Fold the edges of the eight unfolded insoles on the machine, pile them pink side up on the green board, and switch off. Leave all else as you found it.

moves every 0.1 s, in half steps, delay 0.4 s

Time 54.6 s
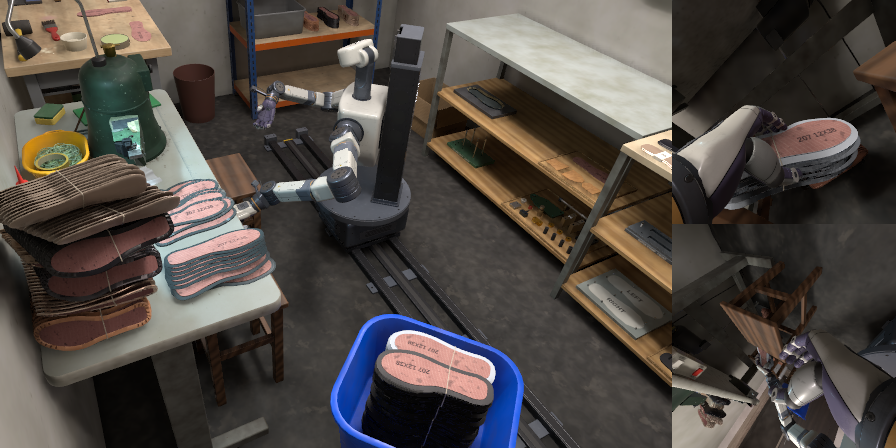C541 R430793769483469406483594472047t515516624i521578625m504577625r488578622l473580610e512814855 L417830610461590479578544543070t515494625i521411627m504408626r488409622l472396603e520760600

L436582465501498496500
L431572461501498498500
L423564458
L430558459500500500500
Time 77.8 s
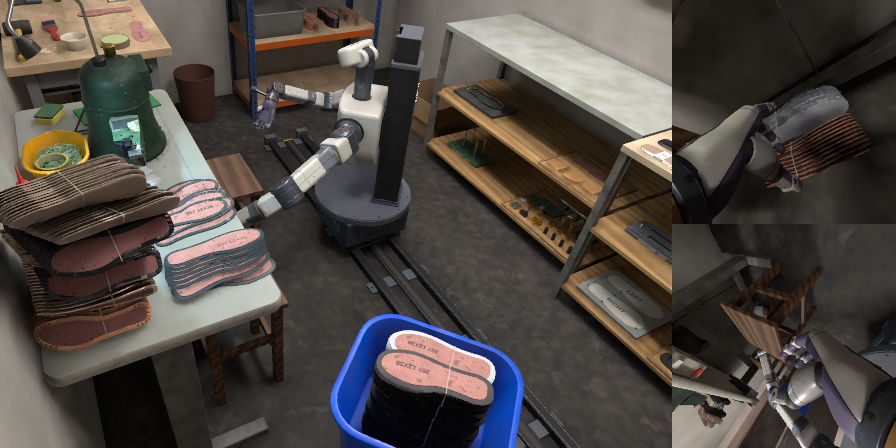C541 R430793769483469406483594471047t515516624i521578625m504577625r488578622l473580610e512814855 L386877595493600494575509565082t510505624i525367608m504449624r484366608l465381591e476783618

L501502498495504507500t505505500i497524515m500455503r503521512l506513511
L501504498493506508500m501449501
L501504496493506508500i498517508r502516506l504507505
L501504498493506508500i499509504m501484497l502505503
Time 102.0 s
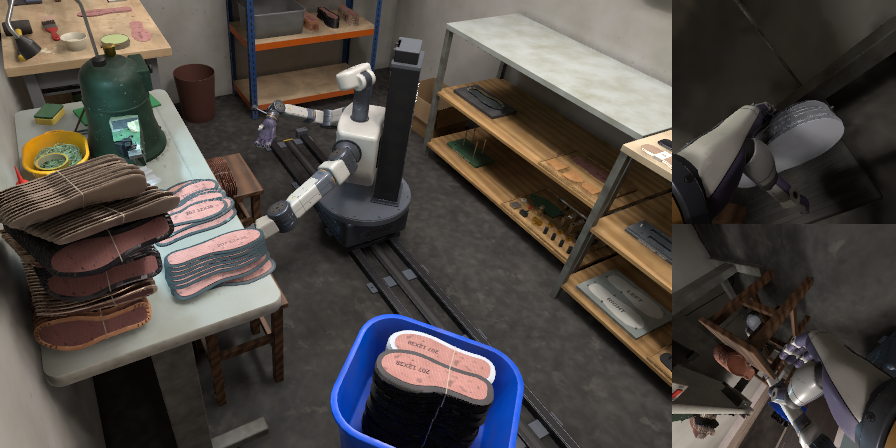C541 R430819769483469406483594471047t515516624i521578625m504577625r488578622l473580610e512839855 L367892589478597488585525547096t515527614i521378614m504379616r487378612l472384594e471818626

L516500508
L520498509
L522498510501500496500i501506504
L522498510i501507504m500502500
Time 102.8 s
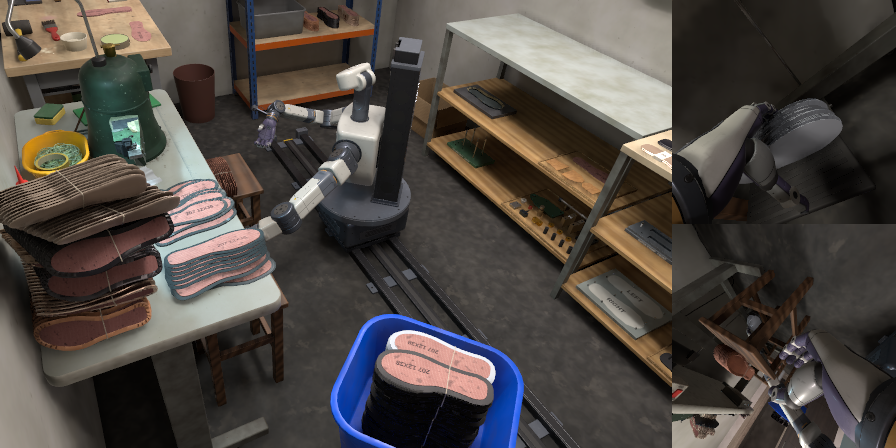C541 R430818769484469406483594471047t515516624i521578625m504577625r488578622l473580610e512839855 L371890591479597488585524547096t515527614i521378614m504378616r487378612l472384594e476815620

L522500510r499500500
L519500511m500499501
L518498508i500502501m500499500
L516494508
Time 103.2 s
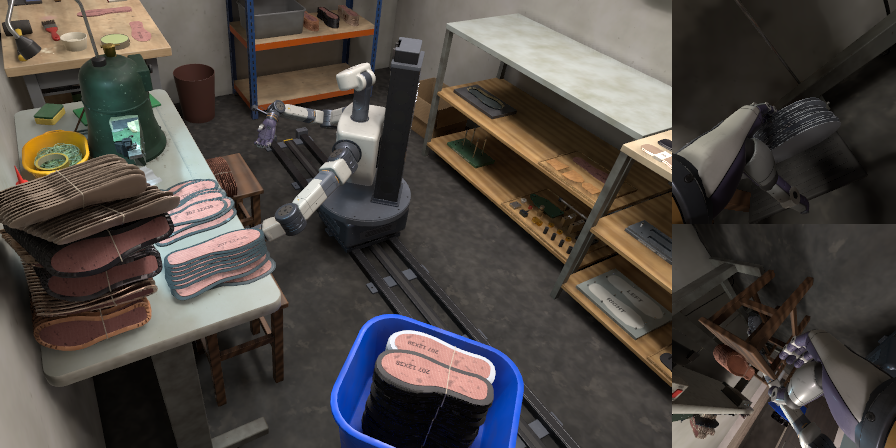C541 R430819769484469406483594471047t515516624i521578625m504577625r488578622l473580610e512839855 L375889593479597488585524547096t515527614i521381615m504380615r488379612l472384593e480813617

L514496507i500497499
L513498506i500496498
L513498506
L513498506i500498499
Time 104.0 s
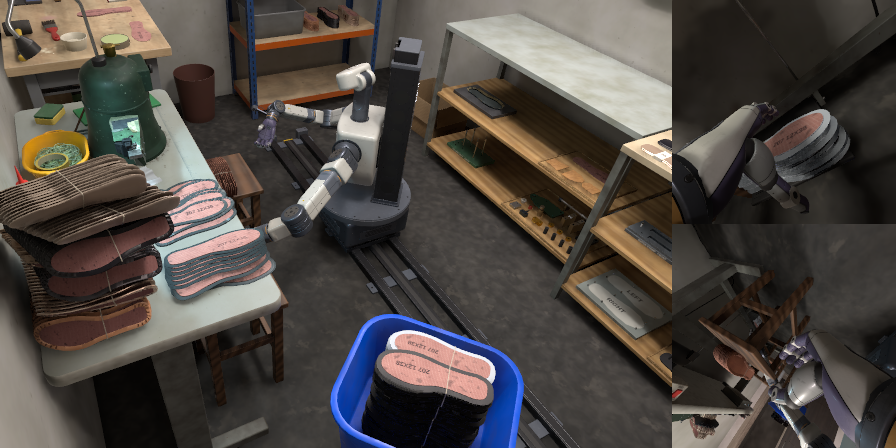C541 R430819769483469406483594471047t515516624i521578625m504577625r488578622l473580610e512839855 L381888596480597488585523547096t515527614i521380615m504379616r487379612l472384593e486810613

L509500503
L509500505
L507500505
hold
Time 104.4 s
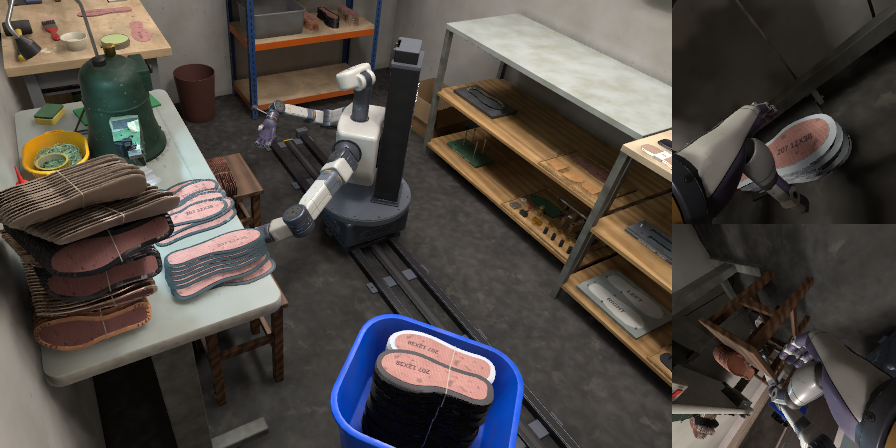C541 R430819769483469406483594471047t515516624i521578625m504577625r488578622l473580610e512839855 L383888597480597489585523547096t515527614i521379615m504379616r487379612l472384593e488809611

L502500501
hold
hold
hold
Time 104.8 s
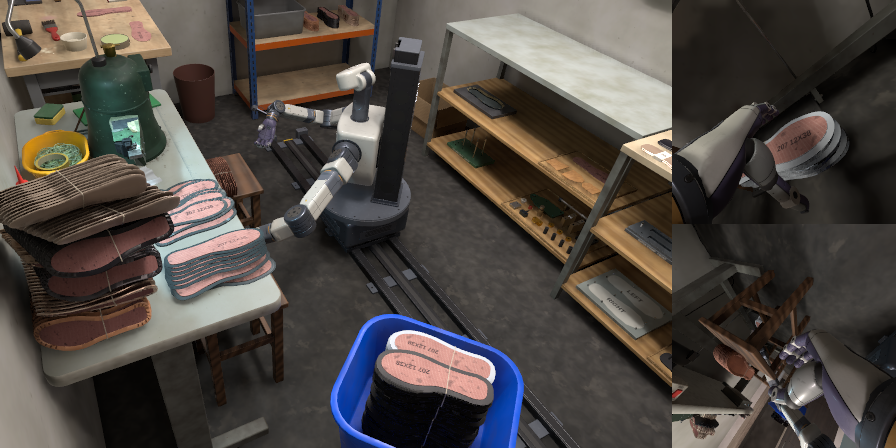C541 R430819769483469406483594471047t515516624i521578625m504577625r488578622l473580610e512839855 L384888598480597489585523547096t515527614i521379615m504379616r487379612l472384593e489809611

L510476501t500493505i500511508m500511508r500510508l500505504
L521450501t500492506i500502501m500501500r500505504l500503503
L527430501499500502500t500487506i500507503m500503501r500506504l500503503
L532430507t500500499i500505502m500505503r500504502l499503502
L540428512499502502500t500502498i500504503m500503503
L550424515499500504500t500503499i500503502m500504503r500503502
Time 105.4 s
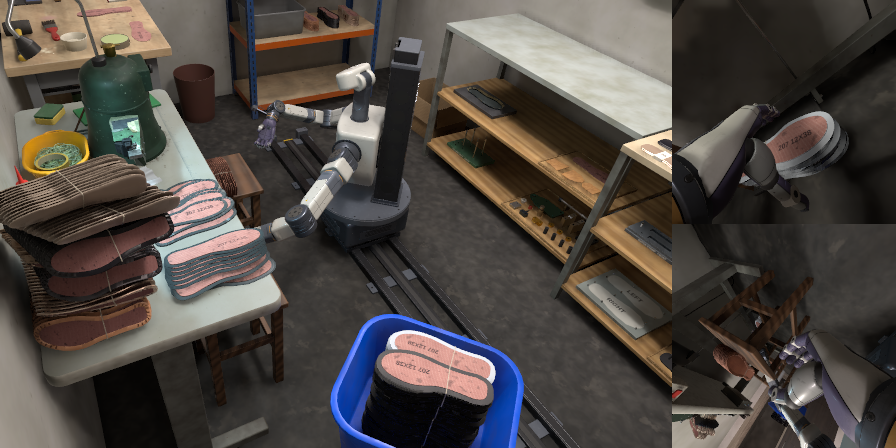C541 R430819769483469406483594472047t515516624i521578625m504577625r488578622l473580610e512839855 L386886598480597488585523547096t515524617i521383619m504384620r487383616l472388597e490808610

L559422520498500506500t500499501i500502501m500503502
L565420525496500505500t500497502
L569416528495502507500t500496501i500503501m500501500
L566416529495502507500t500485504i500508503m500504501e578454489
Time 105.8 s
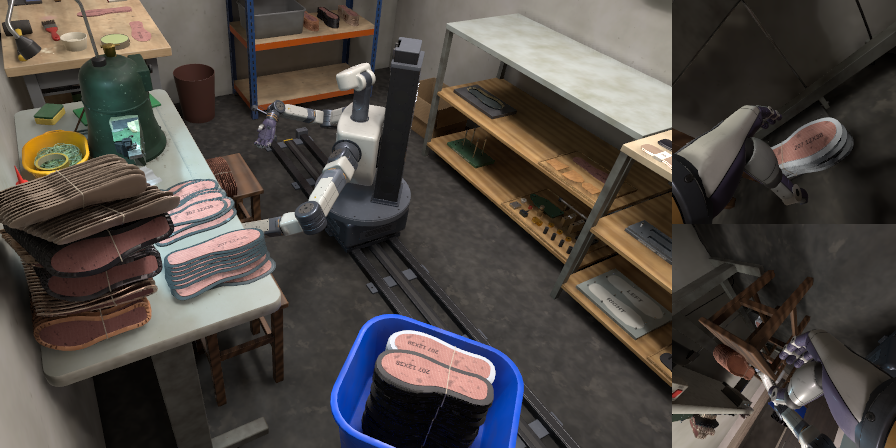C541 R430819769484469406483594471047t515516624i521578625m504577625r488578622l473580610e512839855 L393871600478597488585525547096t515520618i521388621m504387621r487388619l472392599e499799605

L565414531497500508500t500496501i500502500m500502500
L563412532497500508500t500492502i500503501m500503501
L560410534497500508500t500507499i500495499m500498500
L560410534496500505500t500507499i500496499
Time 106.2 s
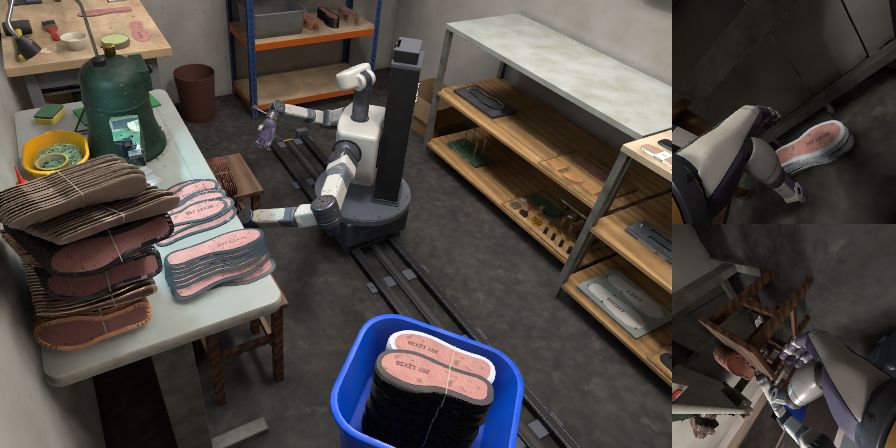C541 R430819769484469406483594471047t515516624i521578625m504577625r488578622l473580610e512839855 L407852605473595485583532545096t515513621i521393623m504390623r487389620l472392600e516786601

L558410533496500505500
L558410535498500506500i500499499
L554410534497500508500
L548408534
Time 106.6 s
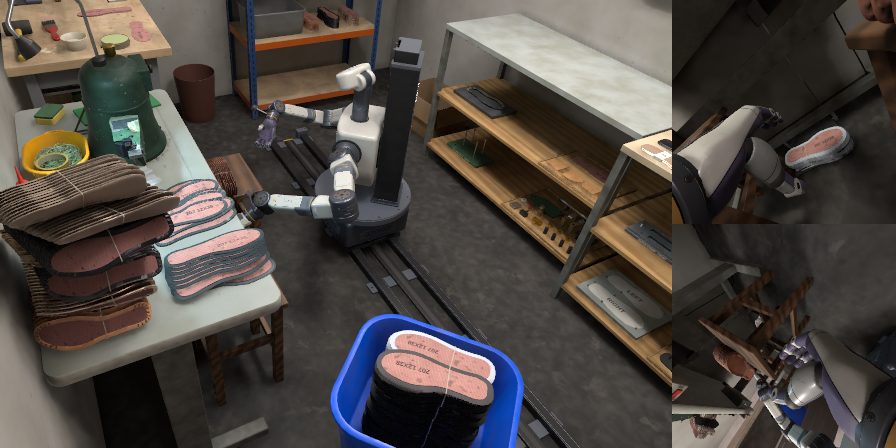C541 R430819769484469406483594471047t515516624i521578625m504577625r488578622l473580610e512839855 L419834612468593482581537545096t515514622i521391623m504390624r487389620l472392600e531779601

L535406533499500502500e533490509
L522400533
L506398532501500496500
L491396531502500494500
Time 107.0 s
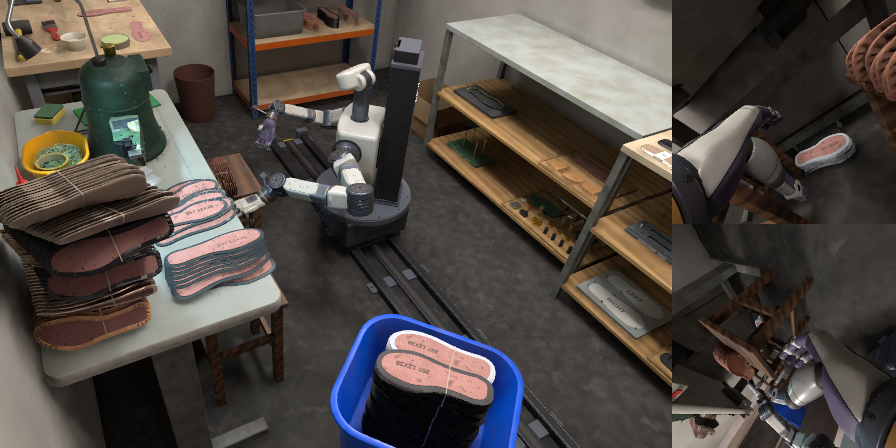C541 R430819769484469406483594471047t515516624i521578625m504577625r488578622l473580610e512839855 L430816618463591480580542544096t515517621i521390622m504390623r487389620l472392600e543773604

L482394532503498492500
L481396531505498493500
L485418524
L490440518503500497500e417532494
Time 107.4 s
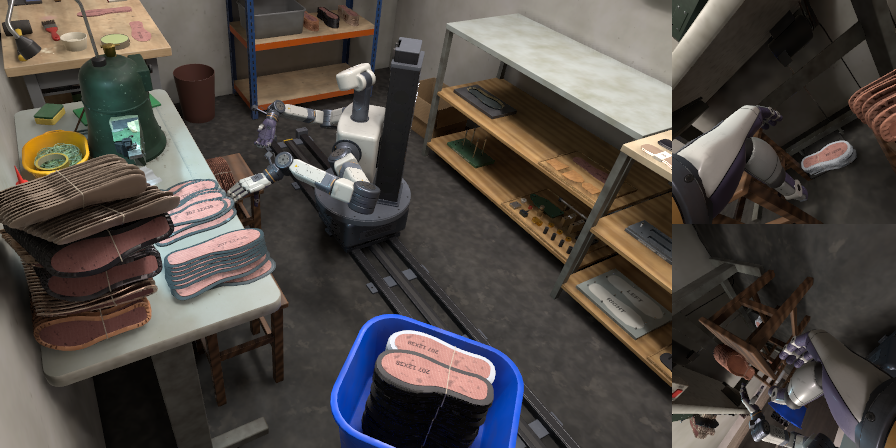C541 R430819769483469406483594471047t515516624i521578625m504577625r488578622l473580610e512839855 L432796625465592480580540544096t515516621i521390622m504390623r487389620l472392600e541773603

L491454514501500496500e422530498
L492458512501498496500e435512503
L492456510501498496500e469468510
L490440516501498496500e508410520
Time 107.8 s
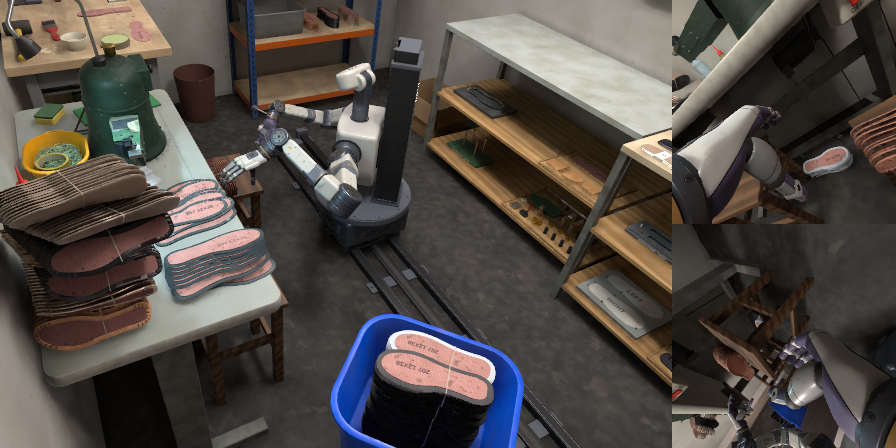C541 R430819769484469406483594471047t515516624i521578625m504577625r488578622l473580610e512839855 L430779630468593482581536546096t515516621i521390622m504390623r487389620l472392600e524777601

L486420523502500494500e524370536
L487428525
L492462516503500499500
hold
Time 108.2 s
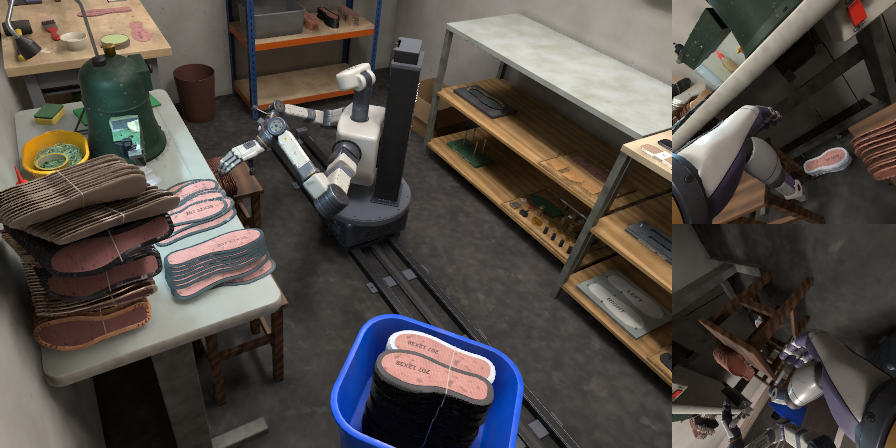C541 R430819769483469406483594472047t515516624i521578625m504577625r488578622l473580610e512839855 L428770632472594483582533548096t515516621i521390622m504390623r487389620l472392600e517771603

hold
hold
R500496500e500494500 L501496498e501498498
R500484500e500482500 L500484500e501486498
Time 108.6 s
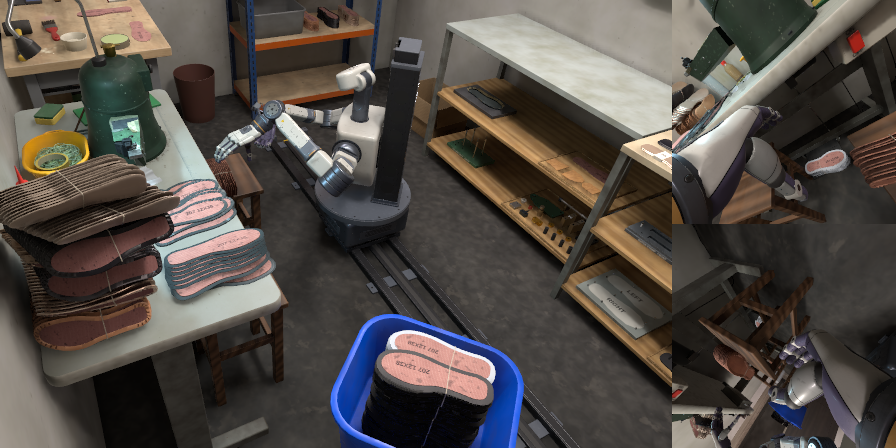C541 R430819769483469406483594471047t515516624i521578625m504577625r488578622l473580610e512839855 L427760636474595484582531548096t515516621i521390622m504390623r487389620l472392600e519757608

R500466500e500466500 L500468500e500468500
R500452500e498456499 L500452500e502454501
R500444500e497450501 L500444500e501446503
R500448500e497452501 L500446500e501450503
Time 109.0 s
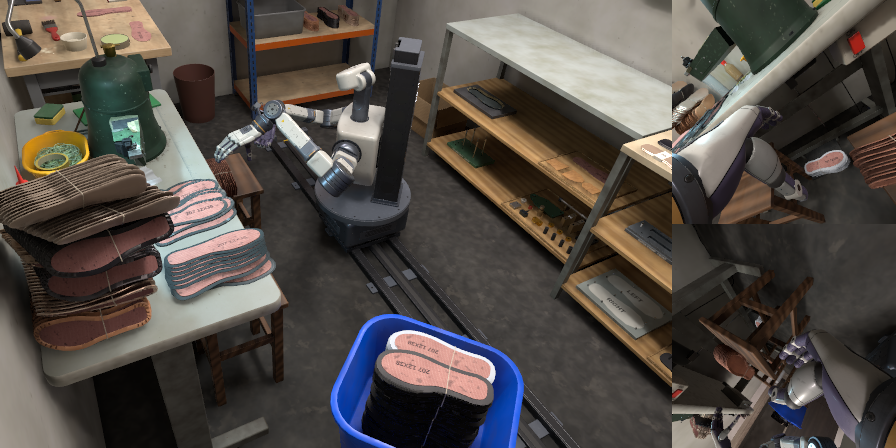C541 R430818769483469406483594471047t515516624i521578625m504578625r488578622l473580610e512839855 L427760636473595484582531548096t515516621i521390622m504390623r487389620l472392600e519757608

R500454500e500456500 L500454500e502456501
R500456500e500456500 L500456500e500456500
R500456500e500456500 L500458500e501458498
R500458500e500456500 L498458499e500458500
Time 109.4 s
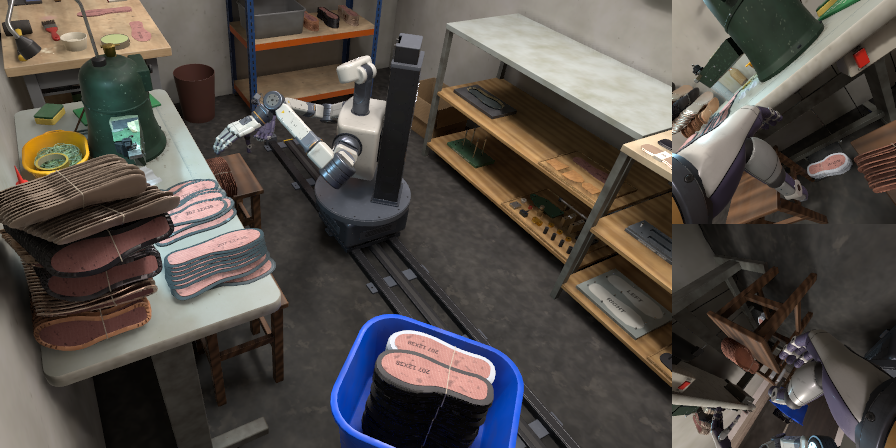C541 R430808769483469406483594471047t515516624i521578625m504577625r488578622l473580610e512831856 L427750636473595484582531548096t515516621i521390622m504390623r487389620l472392600e519749608

R500460500e500458500 L498460499e501460498
R500468500e504462499 L500468500e499466496
Re505476498 Le500482494
hold
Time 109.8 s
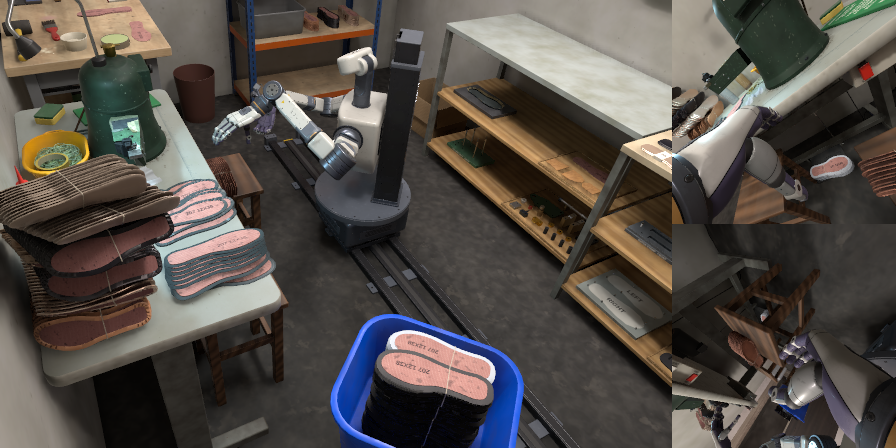C541 R430799769483469406483594471047t515516624i521578625m504577625r488578622l473580610e512822856 L427741636473595484582531548096t515516621i521390622m504390623r487389620l472392600e519740608

hold
hold
hold
hold
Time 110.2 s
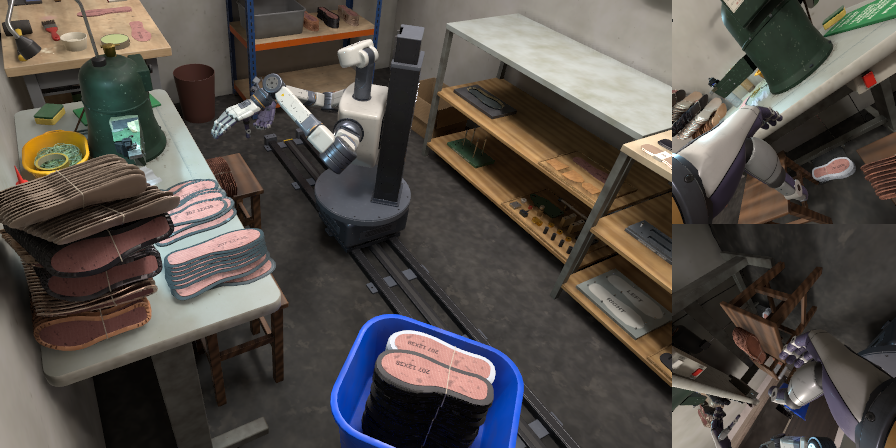C541 R430794769483469406483594472047t515516624i521578625m504577625r488578622l473580610e512814855 L427736636473595484582531548096t515516621i521390622m504390623r487389620l472392600e519733607

B499501501
B496504503
B492509507
B488515511
B484520516
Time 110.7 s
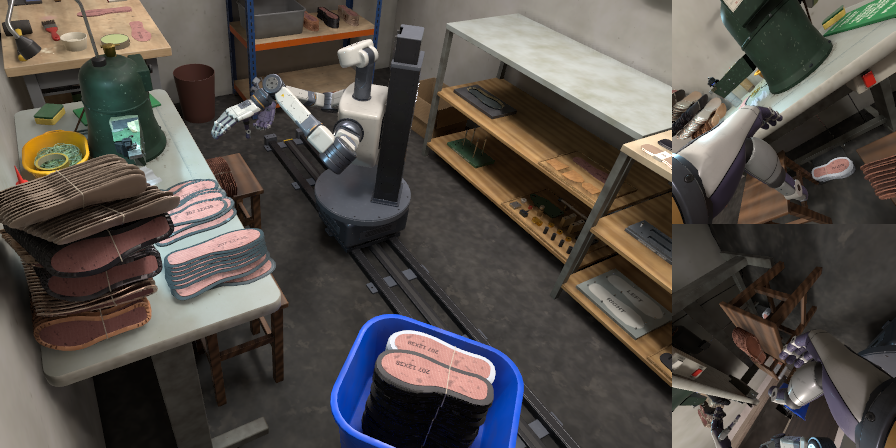C541 R430794769483469406483594471047t515516624i521578625m504577625r488578622l473580610e512814855 L427736636473595484582531548096t515516621i521390622m504390623r487389620l472392600e519733607

B480525519
B477530522
B474535525
B471539529
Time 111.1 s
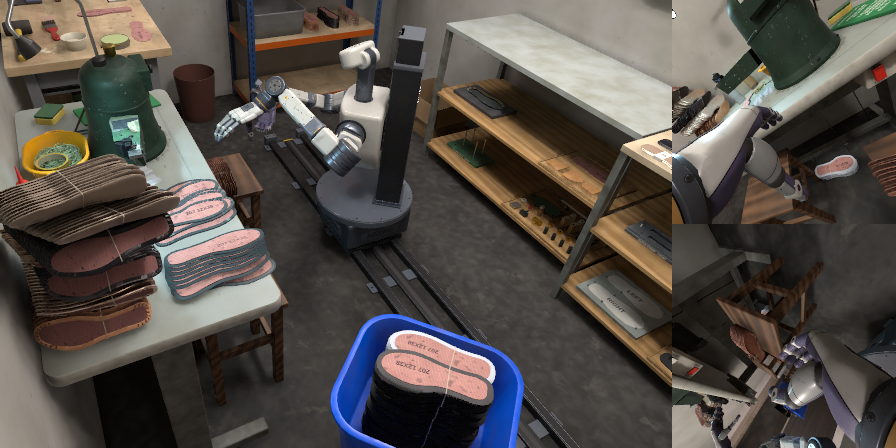C541 R431794763485469406484594471047t515516624i521578625m504577625r488578622l473580610e512814850 L431736629474595484581531550096t515516621i521390622m504390623r487389620l472392600e524733603

B468544532
B467549534
B467553536
B466557538
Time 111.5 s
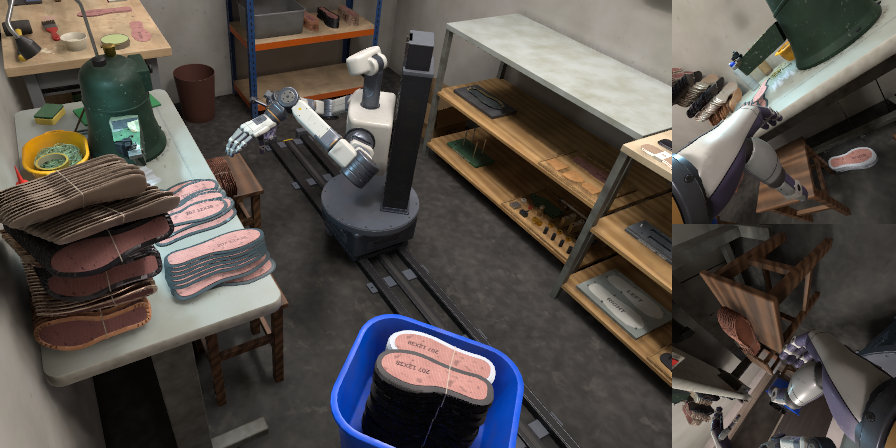C541 R437794741491469405485594470047t515516624i521578625m504577625r488578622l473580610e512814833 L445736608475595482578531555096t515516621i521390622m504390623r487389620l472392600e539733587

B465561540
B466563541
B468566542
B470568543
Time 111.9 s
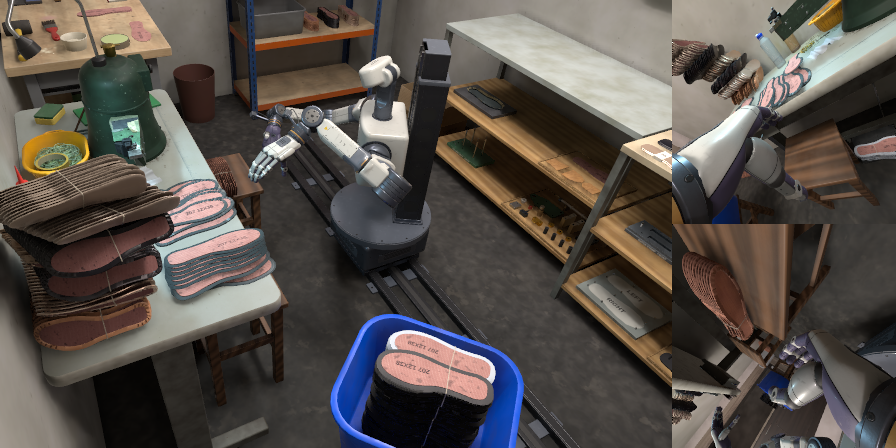C541 R447794706501469405489594469047t515516624i521578625m504577625r488578622l473580610e512814806 L468736575477595480572531562096t515516621i521390622m504390623r487389620l472392600e564733564

B471569543
B474568542
B477568541
B479569541
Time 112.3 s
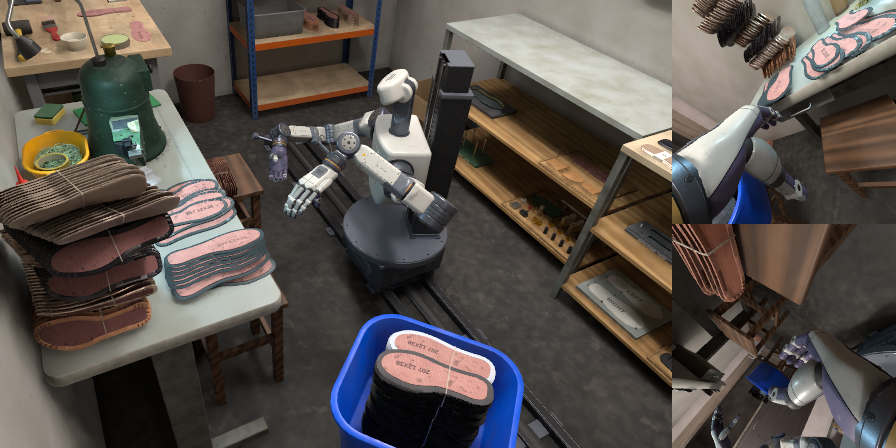C541 R463794658514469406493594467047t515516624i521578625m504577625r488578622l473580610e514814761 L502736530479595477563531571096t515516621i521390622m504390623r487389620l472392600e603733529

B482566539
B484564538
B487559535
B490555533
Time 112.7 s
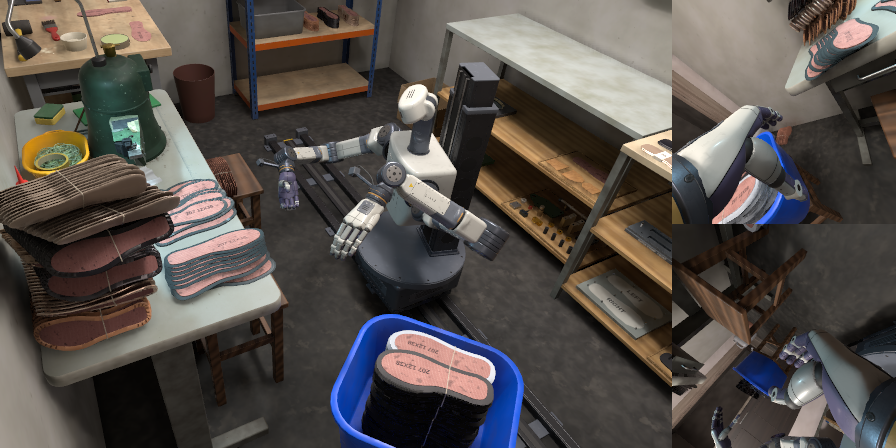C541 R480794614525469408497594467047t515516624i521578625m504577625r488578622l473580610e518814723 L534736493482595475553531579096t515516621i521390622m504390623r487389620l472392600e634733504

B492551530
B494547528
B496541525
B497535521
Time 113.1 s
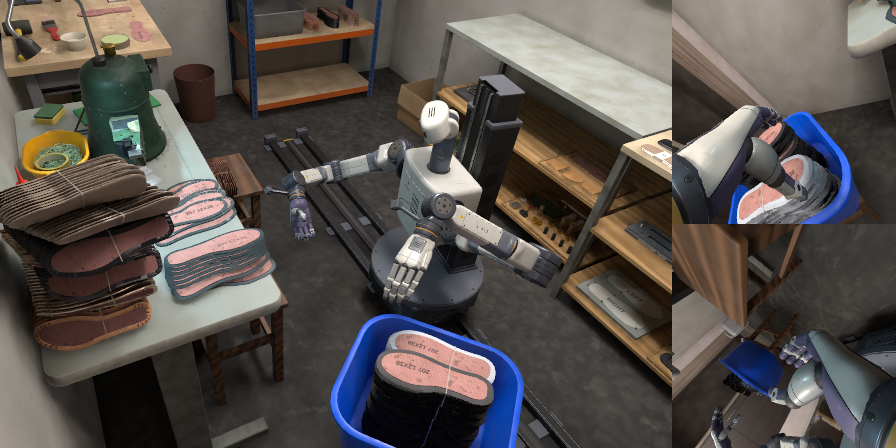C541 R495794580534469411500594467047t515516624i521578625m504577625r488578622l473580610e521814697 L561736465485595473545531584096t515516621i521390622m504390623r487389620l472392600e654733488

B497529517
B498523514
B500516510
B500510506
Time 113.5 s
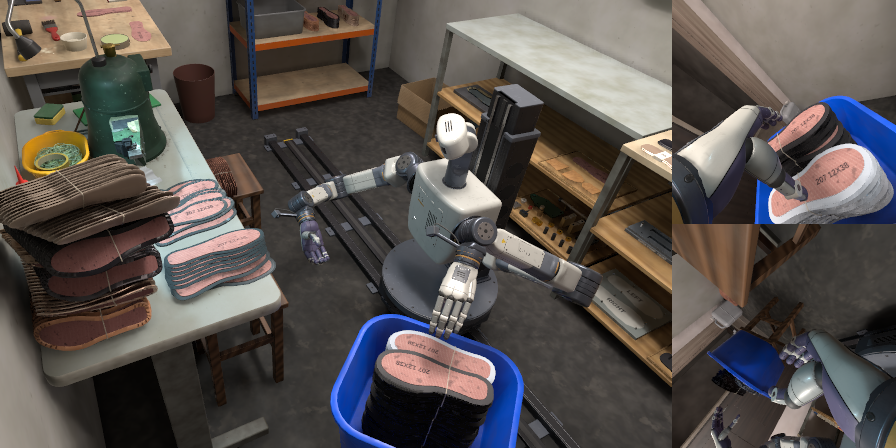C541 R508794552542469415503594467047t515516624i521578625m504577625r488578622l473580610e524814671 L583736442487595472538531587096t515516621i521390622m504390623r487389620l472392600e675733474

hold
hold
hold
hold
